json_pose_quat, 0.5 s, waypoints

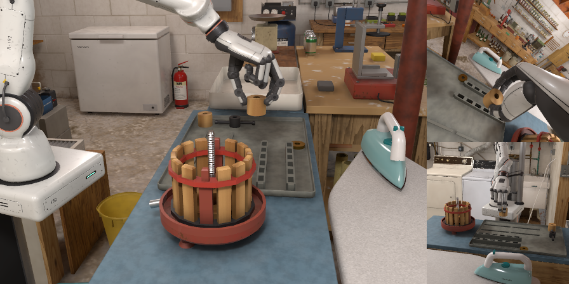R 635 270 204, 9 3 -100, 97 22 9, 43, tips 21 35 176, 34 100 178, 9 98 178, -14 60 80, -31 60 72. Base. Camera 941 -816 538, -34 86 -38, 93 36 -2
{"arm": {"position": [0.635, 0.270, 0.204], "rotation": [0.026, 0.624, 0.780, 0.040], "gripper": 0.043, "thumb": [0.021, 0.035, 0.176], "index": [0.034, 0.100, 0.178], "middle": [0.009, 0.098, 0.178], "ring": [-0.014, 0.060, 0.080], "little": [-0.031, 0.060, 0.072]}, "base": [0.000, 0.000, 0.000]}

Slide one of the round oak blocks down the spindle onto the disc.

{"arm": {"position": [0.633, 0.084, 0.258], "rotation": [0.026, 0.625, 0.780, 0.034], "gripper": 0.028, "thumb": [0.022, 0.053, 0.173], "index": [0.033, 0.092, 0.176], "middle": [0.008, 0.088, 0.175], "ring": [-0.014, 0.061, 0.080]}}
